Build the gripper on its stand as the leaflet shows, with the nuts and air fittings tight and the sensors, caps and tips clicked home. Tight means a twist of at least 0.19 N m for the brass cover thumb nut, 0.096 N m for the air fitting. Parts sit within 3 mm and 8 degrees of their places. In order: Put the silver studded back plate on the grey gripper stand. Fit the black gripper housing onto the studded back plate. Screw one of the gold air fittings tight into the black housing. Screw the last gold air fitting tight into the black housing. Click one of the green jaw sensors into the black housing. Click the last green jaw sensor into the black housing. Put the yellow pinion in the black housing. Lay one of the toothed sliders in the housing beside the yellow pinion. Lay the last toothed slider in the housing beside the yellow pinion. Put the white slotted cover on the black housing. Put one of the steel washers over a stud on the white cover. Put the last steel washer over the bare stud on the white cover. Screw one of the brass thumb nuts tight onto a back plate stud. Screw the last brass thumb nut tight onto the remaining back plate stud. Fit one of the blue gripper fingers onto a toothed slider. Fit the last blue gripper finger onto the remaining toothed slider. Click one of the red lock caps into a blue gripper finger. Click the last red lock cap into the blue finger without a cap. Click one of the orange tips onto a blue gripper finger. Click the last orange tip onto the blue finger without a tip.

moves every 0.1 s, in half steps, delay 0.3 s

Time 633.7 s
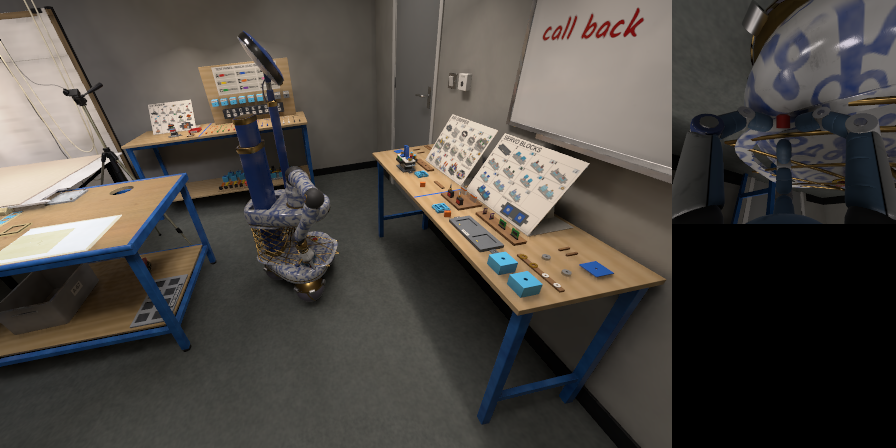C532 R435785589514596522452487587028t500478633i519511633m481511633e460654551

hold
R498500497
hold
R499500498
hold
Rt500505500i495498500m505497500
R500500500t500510500
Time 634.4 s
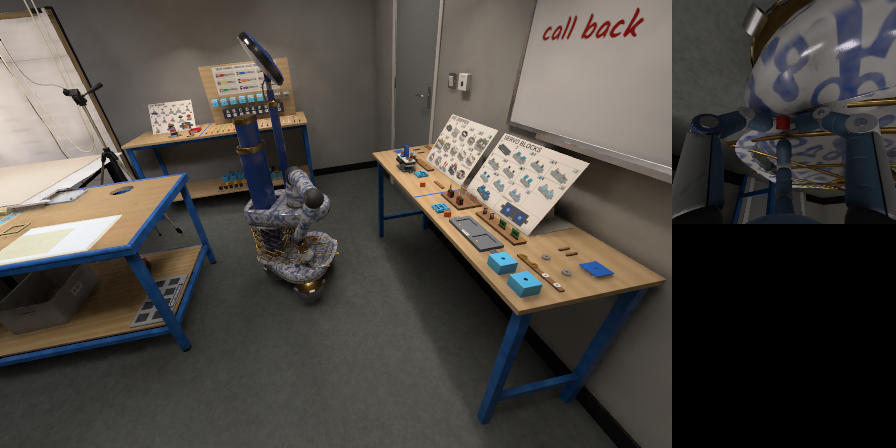C532 R434785589514596522452487587028t500478633i519511633m481511633e459654551

Rt500504500i495498500m505497500
Rt500504500i496497500m505497500
Rt500499499i499499499m501500499
Rt500502498i497498497m503498497
Rt500503498i496497497m503498497
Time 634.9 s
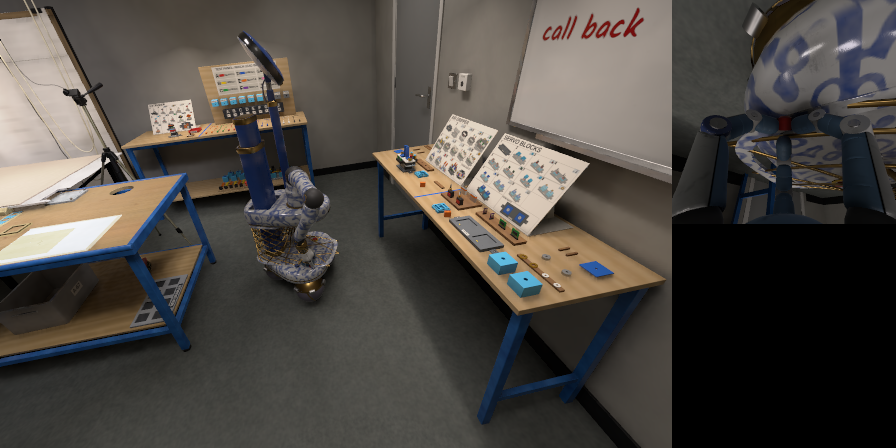C532 R434785589514596522452487587017t500485633i514509633m486508633e459654551

Rt500503498
Rt500503498m502499499
Rt500504498
Ri497495498
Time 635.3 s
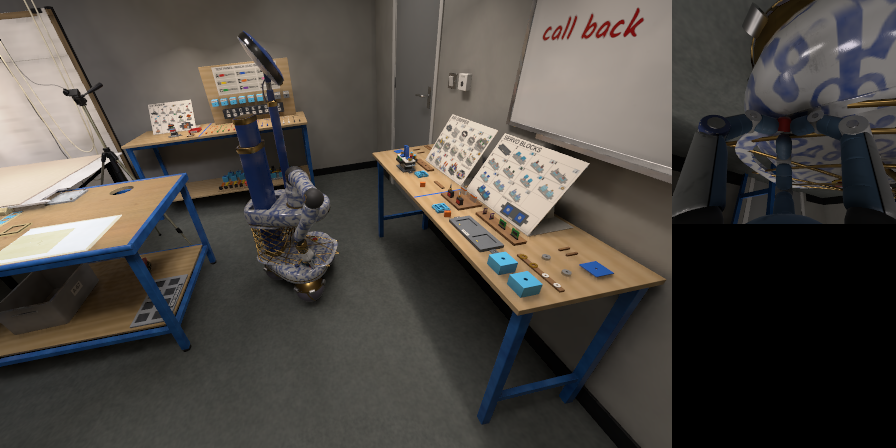C532 R434785589514596522452487587013t500485632i513509632m489506630e459654551

hold
hold
hold
hold
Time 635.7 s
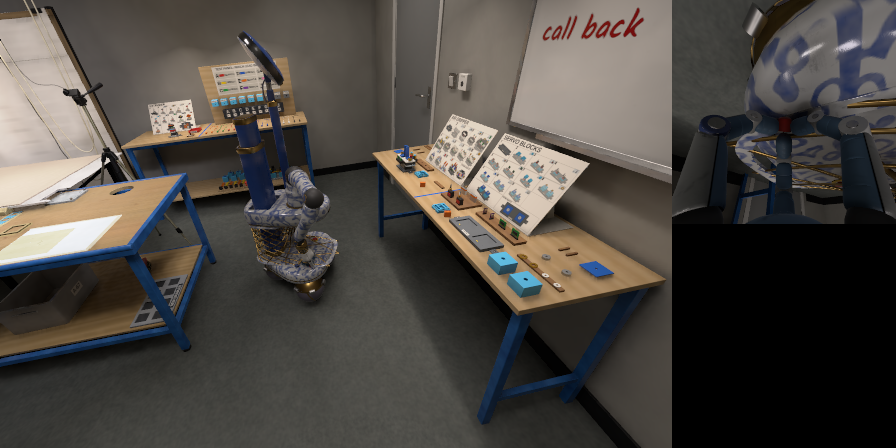C532 R434785589514596522452487587012t500485632i513510633m491505630e459654551

hold
R500496500
R500492500
R500490500e496486498
R500488500e494488499
R500482500e500480500
